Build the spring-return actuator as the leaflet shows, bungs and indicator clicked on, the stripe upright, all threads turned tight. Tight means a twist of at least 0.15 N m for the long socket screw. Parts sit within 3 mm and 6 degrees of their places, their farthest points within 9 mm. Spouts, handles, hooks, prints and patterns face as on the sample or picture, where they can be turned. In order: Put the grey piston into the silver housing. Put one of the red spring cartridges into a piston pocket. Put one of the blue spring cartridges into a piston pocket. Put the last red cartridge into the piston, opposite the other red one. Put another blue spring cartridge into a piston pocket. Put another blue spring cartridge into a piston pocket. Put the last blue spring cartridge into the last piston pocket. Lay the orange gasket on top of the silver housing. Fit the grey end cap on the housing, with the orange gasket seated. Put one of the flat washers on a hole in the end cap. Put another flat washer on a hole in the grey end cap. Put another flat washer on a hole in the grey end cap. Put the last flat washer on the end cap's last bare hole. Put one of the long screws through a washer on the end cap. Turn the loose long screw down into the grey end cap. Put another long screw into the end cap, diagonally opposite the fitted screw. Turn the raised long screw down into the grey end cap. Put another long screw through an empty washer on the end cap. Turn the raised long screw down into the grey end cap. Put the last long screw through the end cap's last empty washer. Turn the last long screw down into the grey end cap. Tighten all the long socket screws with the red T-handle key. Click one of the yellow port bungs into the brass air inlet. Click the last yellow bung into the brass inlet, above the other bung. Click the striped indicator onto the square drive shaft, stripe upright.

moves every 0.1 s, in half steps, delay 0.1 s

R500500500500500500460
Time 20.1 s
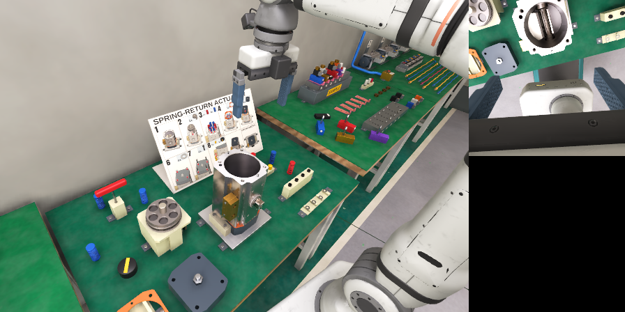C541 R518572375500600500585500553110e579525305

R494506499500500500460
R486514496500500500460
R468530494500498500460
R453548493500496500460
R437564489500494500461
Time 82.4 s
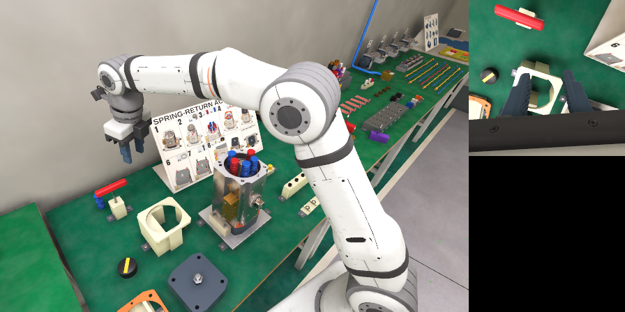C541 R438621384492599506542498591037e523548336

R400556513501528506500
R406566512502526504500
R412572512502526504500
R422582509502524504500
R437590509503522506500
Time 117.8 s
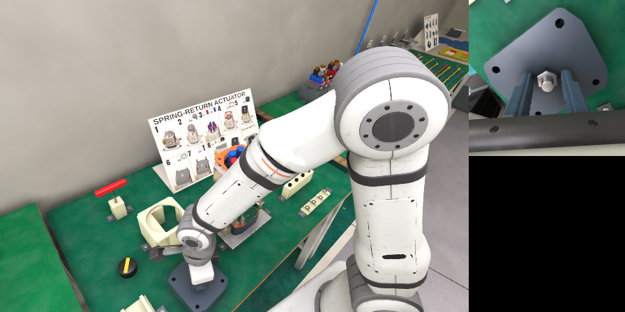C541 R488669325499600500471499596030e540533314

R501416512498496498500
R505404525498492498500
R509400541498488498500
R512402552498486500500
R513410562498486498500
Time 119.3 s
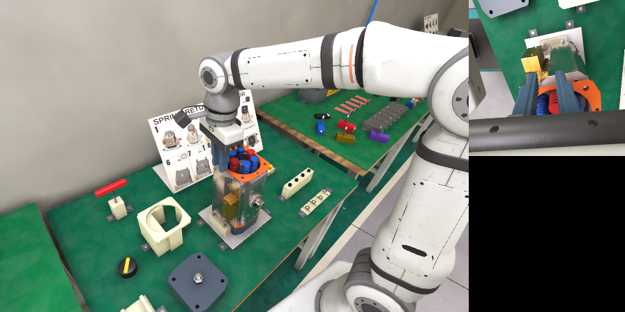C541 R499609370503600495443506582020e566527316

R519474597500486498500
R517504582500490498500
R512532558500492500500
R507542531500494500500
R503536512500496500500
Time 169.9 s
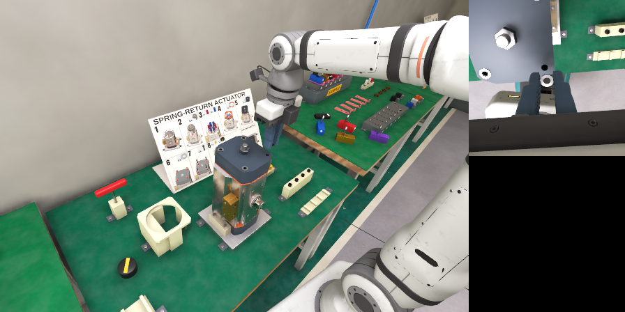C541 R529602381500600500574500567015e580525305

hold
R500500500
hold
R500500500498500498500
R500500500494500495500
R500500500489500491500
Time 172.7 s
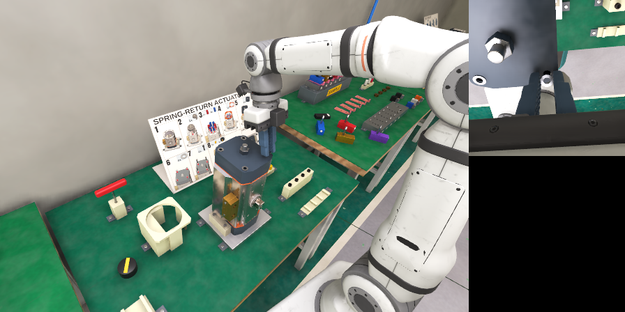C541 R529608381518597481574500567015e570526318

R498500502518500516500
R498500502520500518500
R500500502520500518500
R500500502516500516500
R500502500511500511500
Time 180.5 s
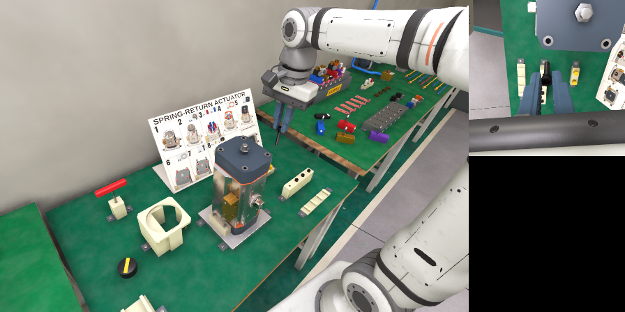C541 R533590385500600501421500562012e580525304

R474496479498486502500
R487514490500492500500
R498516498500496500500
R500508500
hold
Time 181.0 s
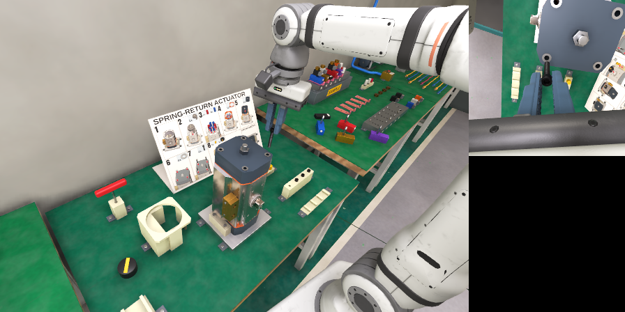C541 R529590381500600500416500554012e581525303

R500500500
R500500500
R500510500
R500520500
R500524500
R500522500
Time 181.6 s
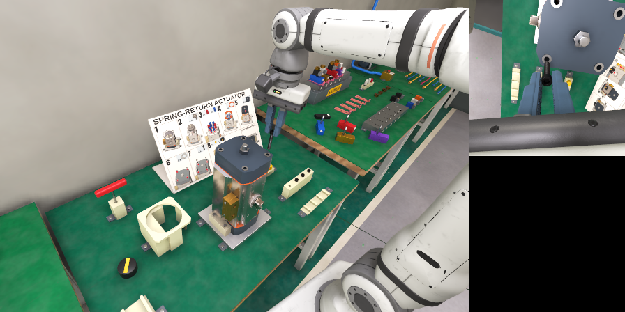C541 R529592381500600500416500554012e580525303

R500520500
R500516500
R500512500
R500510500
R500508500
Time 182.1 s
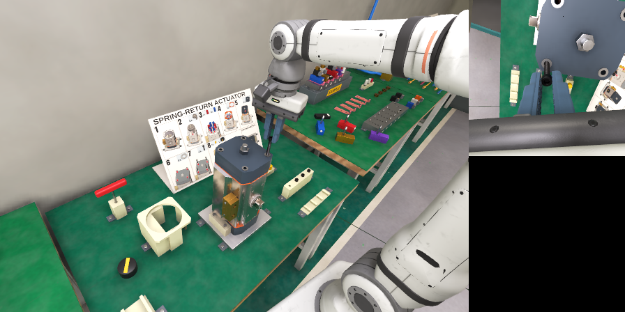C541 R529597381500600500416500554012e580525304

hold
hold
hold
R500508500
R500520500
R500532500
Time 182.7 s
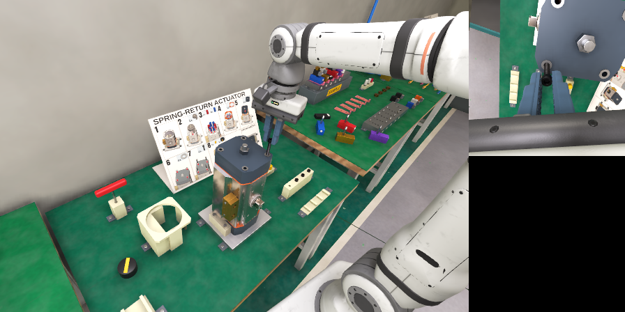C541 R529598381500600500416499554012e580525304

R500536500
R500530500
R500522500
R500516500
R500512500500508500500
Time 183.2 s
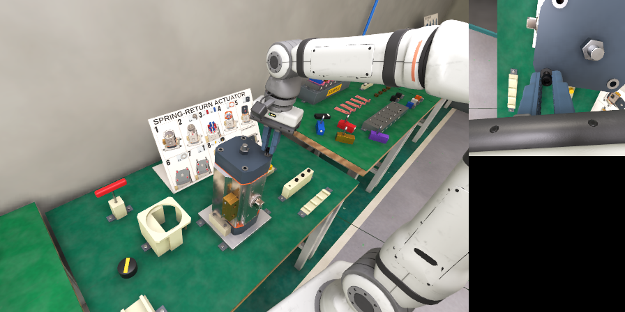C541 R529606381500600500416500554012e579525305

R500506500500544500500
R500504502500586500500
R500504500500612500500
R500504500500618500500
R502504500500618500500
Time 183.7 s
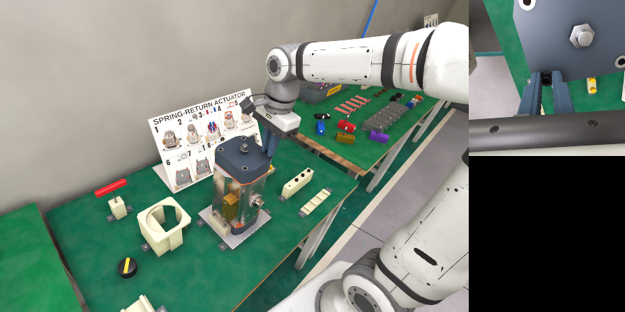C541 R529607381500600500452500588012e579525306

R502504500500618500500
R502504500500618500500
R502504500500618500500
R500504500498618500500
R500504500498618500500
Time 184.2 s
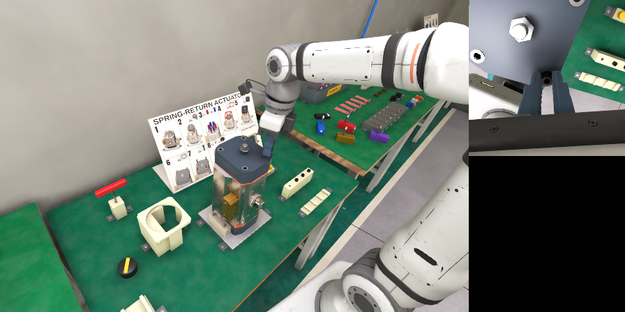C541 R529607381499600501541500591012e579525306

R500504500500616500500
R500504500500616500500
R500504500500618500500
R500504500498618500500
R500504500500618502500
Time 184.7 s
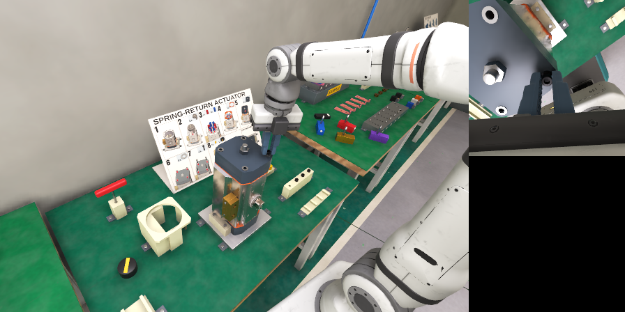C541 R529607381500600501600500503012e579525306

R500504500500618500500
R500504500500618500500
R500504500500610500500
R500504500500572500500
R498504500500530500500
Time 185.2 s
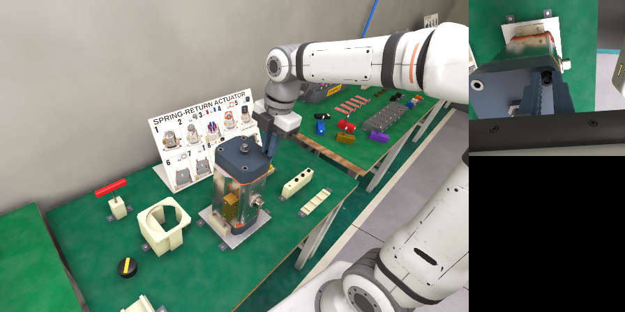C541 R529607381500600501556501417012e579525306

hold
hold
R500500500
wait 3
R500500500500500500510
R500500500500500500507
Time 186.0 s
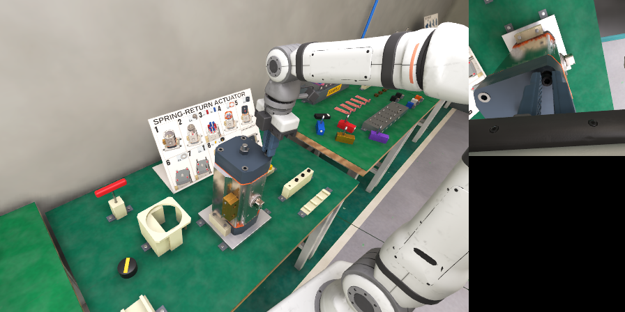C541 R529607381500600501545501411012e579525306

hold
hold
R500500500500498500500
R498500500500466500500
R498502500500422500500
R500502500500394500500
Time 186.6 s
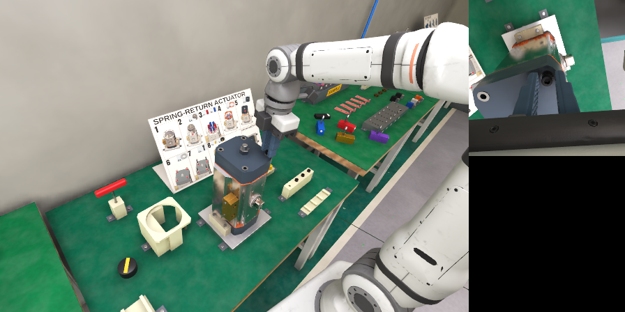C541 R529607381500600501552501415019e579525306

R502502500500386500500
R500500500500386500500
R500498500500386500500
R500498500500386500500
R500498500500386500500
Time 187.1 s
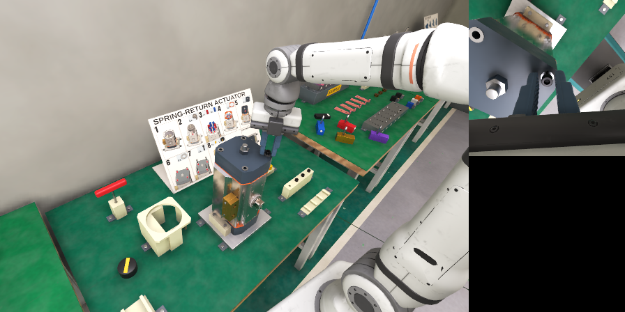C541 R529608381500600501600500494019e579525306

R500500500500386500500
R500500500500386500500
R500500500500386500500
R500498500500384500500
R500498500500384498500
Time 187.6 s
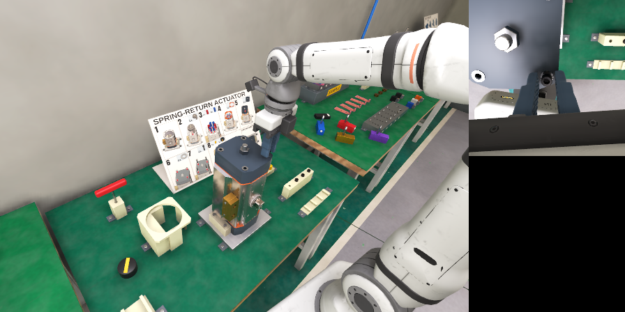C541 R529607381499600500559500581019e579525306

R500500500500386498500
R500500500500386500500
R500500500500386500500
R500500500500386500500
R500500500500386500500
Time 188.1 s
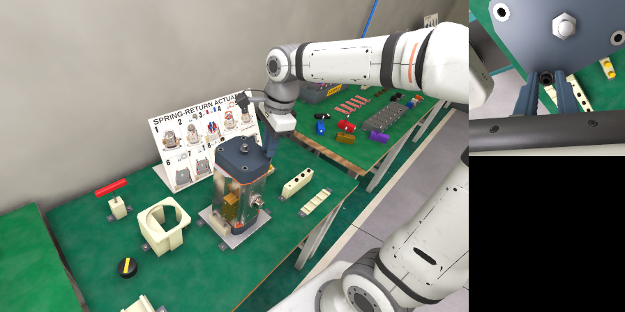C541 R529607381500600500463500593019e579525306

R500498500500386500500
R500498500500386500500
R500498498500386500500
R500500500500388500500
R500500500500422502500
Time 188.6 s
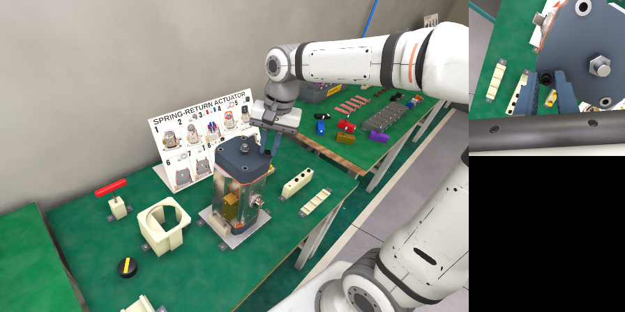C541 R529607381500600500402500519019e579525306

R500500500500464502500
R502500500500492500500
R500500500500500500489
R500500500
hold
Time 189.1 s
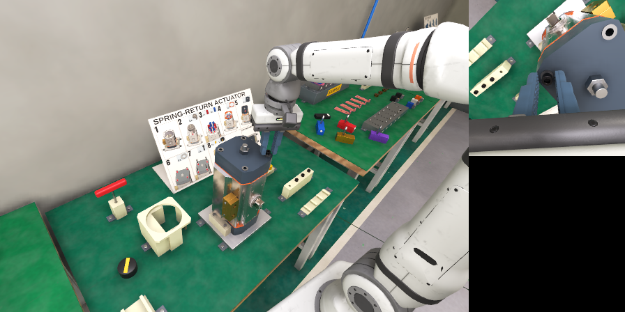C541 R529607381500600500401500484016e579525306

hold
R500500500500502500500
R500500500500536500500
R500500500500580500490
R500500500500606500500
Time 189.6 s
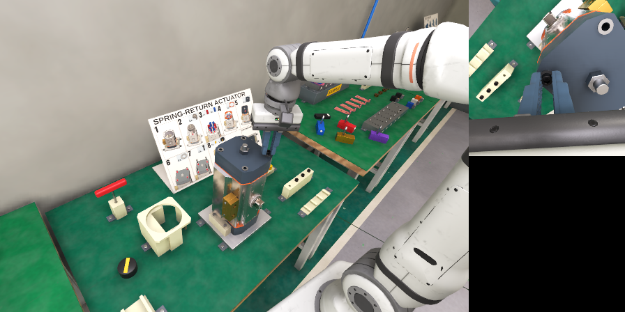C541 R529607381499600500400499500011e579525306

R500500500500612500500
R500500500500614500500
R500500500500616500500
R500500500500614500500
R500500500500614500500
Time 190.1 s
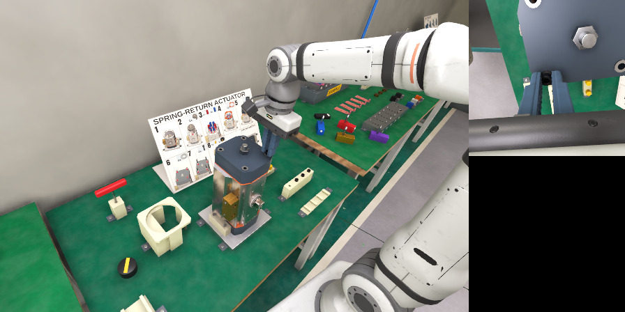C541 R529607381499600501445499584011e579525306

R500500500500614500500
R500500500500614500500
R500500500500614500500
R500500500500616500500
R500500500500616500500
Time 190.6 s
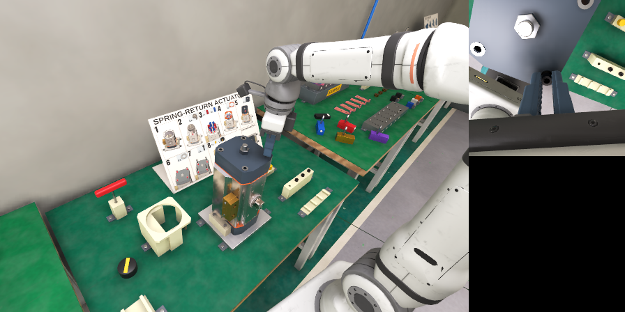C541 R529607381500600501531499595011e579525306

R500500500500614502500
R500500500500614502500
R500500500500614500500
R500500500498614500500
R500500500500614502500
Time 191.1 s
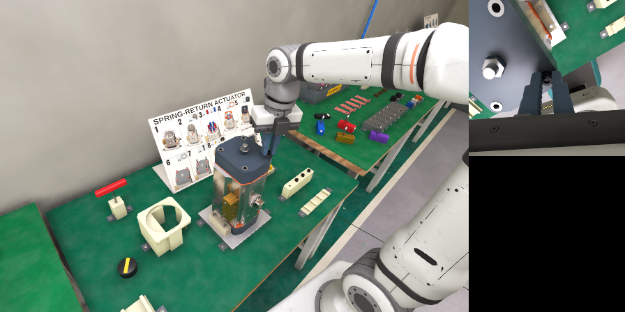C541 R529607381500600501599500515011e579525306

R500500500500614500500
R500500500500614500500
R500500500500616500500
R500500500500612500500
R500500500500578500500
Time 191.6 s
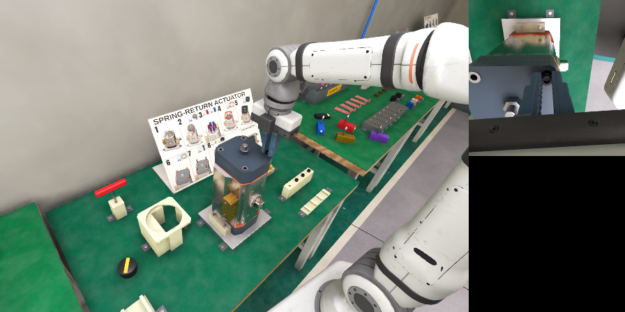C541 R529607381500600500565500424011e579525306

R500500500500536500500
hold
hold
R500500500500500500510
R500500500500500500508
hold
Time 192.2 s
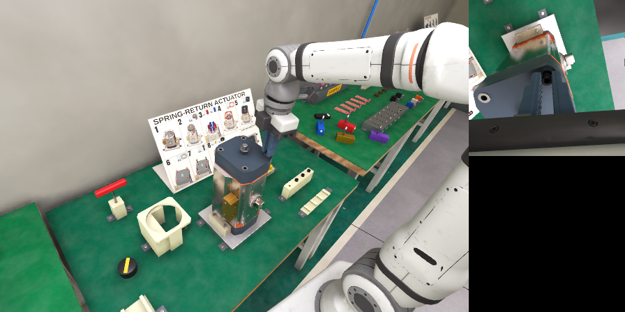C541 R529607381500600500544500410011e579525306

hold
R500500500500496500500
R500500500500464500500
R500500500500422500500
R500500500500394500500
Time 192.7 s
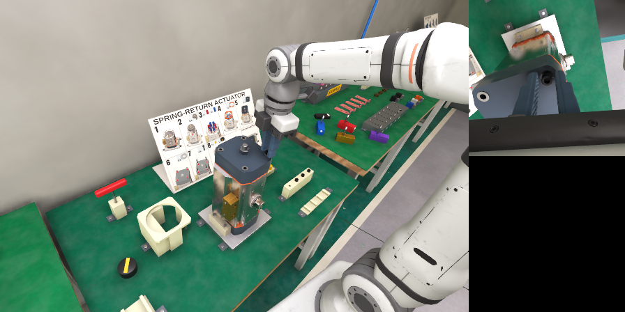C541 R529608381500600500552500414019e579525306

R500498500500386500500
R500498500500384500500
R500500500500384500500
R500500500500386500500
R500500500500386500500
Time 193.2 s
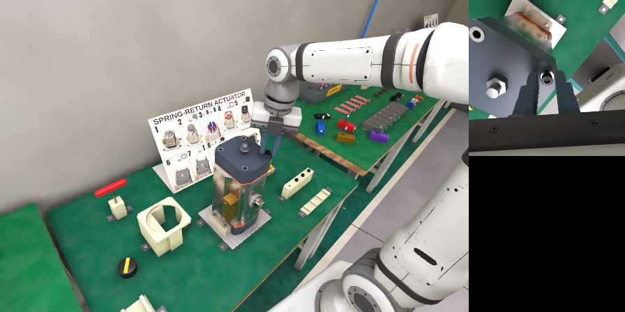C541 R529607381500600501600500495019e579525306

R500500500500386500500
R500500500500384500500
R500500500500386500500
R500500500500386500500
R500500500500386500500
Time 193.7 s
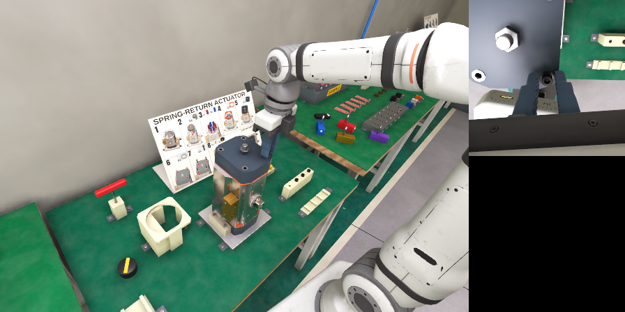C541 R529607381499600500558500581019e579525306

R500500500500384500500
R500498500500384500500
R500498500500386500500
R500500500502386500500
R500500500502386500500
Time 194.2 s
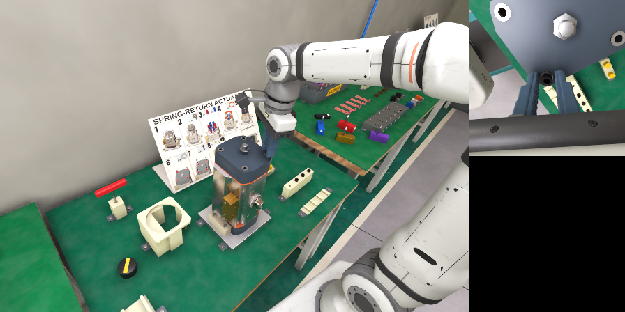C541 R529607381499600500462500593019e579525306

R500500500500386500500
R500500500500386500500
R500500500500384500500
R502500500500388500500
R500500500500422500500
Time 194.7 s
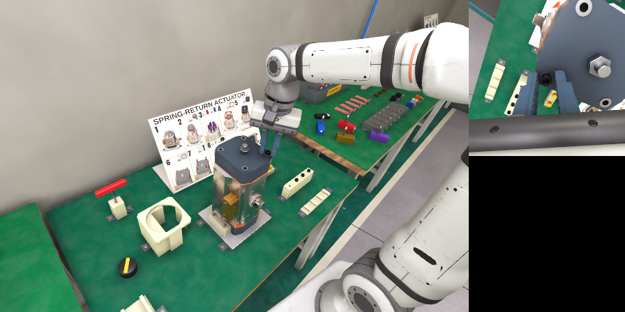C541 R529608381499600500402499518019e579525306

R500500500500464500500
hold
R500500500500500500488
R500500500
hold
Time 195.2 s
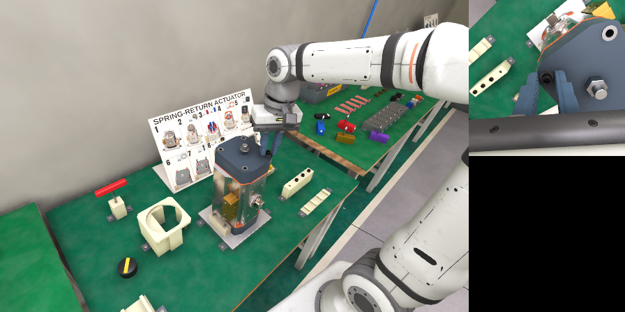C541 R529607381500600500402500483019e579525306

hold
R500498500500502500500
R500500500500536500500
R500500500500578500500
R500500500500606500500
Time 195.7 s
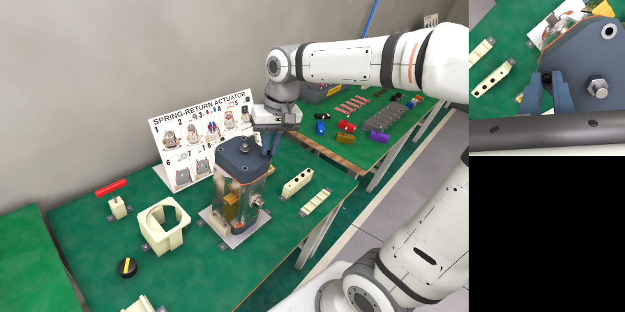C541 R529608381500600500400500491012e579525306

R500500500500614500500
R500500500500616500500
R500500500500614500500
R500500500500614500500
R500500500500614500500
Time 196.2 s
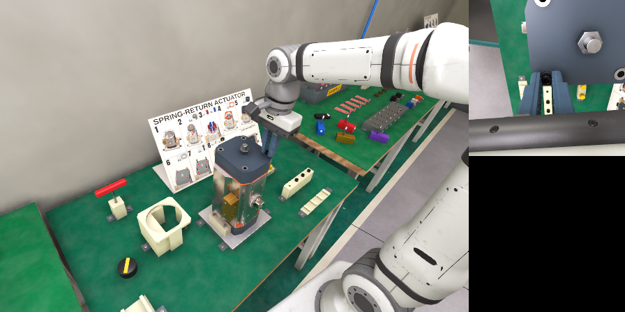C541 R529608381499600500436499577012e579525306

R500500500500614500500
R500500500500614500500
R500500500500614500500
R500500500500614500500
R500500500500614500500
